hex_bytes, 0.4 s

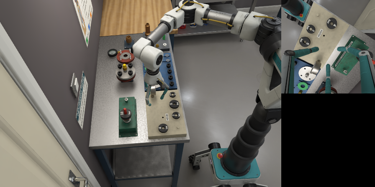R 5 980 756, -1 100 0, -100 -1 -4, 69, tips 0 -41 199, 35 20 199, -36 21 200. Base. Camera 1145, -5 78 63, 100 6 0

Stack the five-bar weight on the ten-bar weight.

6E64EAA46800800800996800800800800800800800800800800800800
